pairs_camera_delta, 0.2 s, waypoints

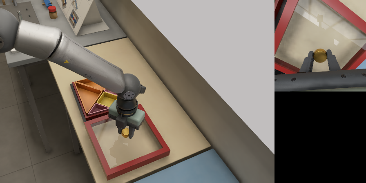R -40 143 954, -5 70 71, 89 35 -29, 31. Camera 853, 5 -70 -71

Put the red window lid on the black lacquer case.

position x=+0 y=-23 z=-17 rotation rx=+0.0 ry=+0.1 rz=-0.1 grip=-10
